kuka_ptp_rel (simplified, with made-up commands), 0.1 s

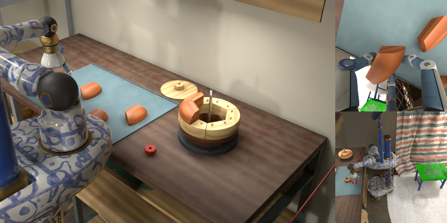R joints -107 81 -84 98 81 82 96, 324 419 81, 1 -1 -100, 6 -100 1, 57, tips 0 -44 147, 27 18 145, -28 19 145. Torso joints 579. Base. Camera -484 -912 918, 63 56 -54, 67 -74 1

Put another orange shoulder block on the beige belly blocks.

PTP_REL {A1 1.92, A2 -1.16, A3 -0.15, A4 1.72, A5 -1.12, A6 -0.39, A7 -6.01}
GRIP(42.4)
SET_index({index_x 1.2, index_y -0.7, index_z -0.2})
